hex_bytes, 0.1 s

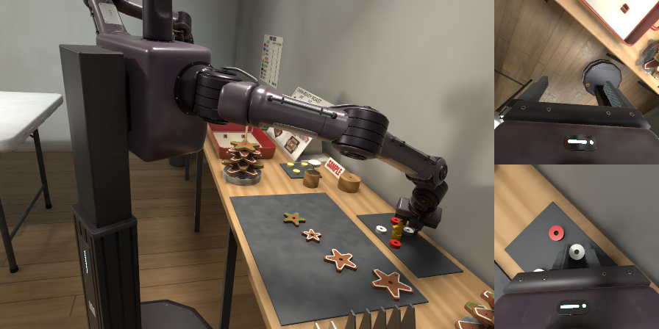R 560 533 832, 21 86 46, 90 1 -43, 29. L -251 300 1359, 0 100 0, 72 0 -69, 110. Base. Camera 555, 4 40 91, 100 -10 0

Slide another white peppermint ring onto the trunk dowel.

8167FE7E1800800800C90800800800800800800000800800800
